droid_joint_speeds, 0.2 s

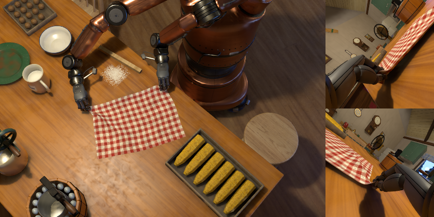R joints 78 80 39 36 34 57 -107, 447 -632 825, 52 24 -82, 84 3 54, 0, tips 12 37 104, 18 41 105, 3 40 106, -11 38 102. L joints -57 99 15 74 68 -84 -33, 361 -295 828, 54 4 -84, -84 -7 -54, 0, tips 12 -33 105, 19 -42 106, 3 -40 106, -11 -39 102. Torso joints 159. Camera 1134 -296 2418, -39 0 -92, 3 100 -1

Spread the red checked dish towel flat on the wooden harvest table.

[0.05, 0.02, -0.04, -0.06, -0.04, 0.12, 0.01, 1.00, 0.000, 0.000, 0.000, 0.000, 0.000, 0.000, 0.000, 0.000, 0.000, 0.000, 0.000, 0.000, -0.07, 0.05, 0.07, -0.05, 0.09, -0.06, -0.02, 1.00, 0.000, 0.000, 0.000, 0.000, 0.000, 0.000, 0.000, 0.000, 0.000, 0.000, 0.000, 0.000, 0.000]
